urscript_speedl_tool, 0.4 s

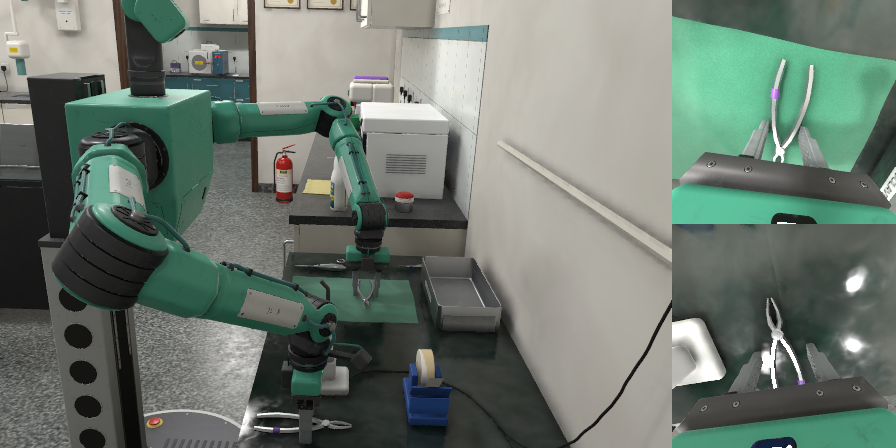R -34 649 820, -1 100 0, -3 0 -100, 65. L 95 645 1346, -1 100 0, 100 1 -3, 44. Base. Camera 1421, 1 32 95, 100 -3 0

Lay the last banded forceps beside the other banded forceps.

speedl(in_tool([-0.002, 0.000, -0.002, 0.00, 0.02, 0.02]), a=5) # right
rq_move(255) # right
speedl(in_tool([0.000, 0.000, 0.000, 0.00, 0.00, 0.00]), a=5) # left
rq_move(153) # left
set_base([0.000, 0.000, 0.000])
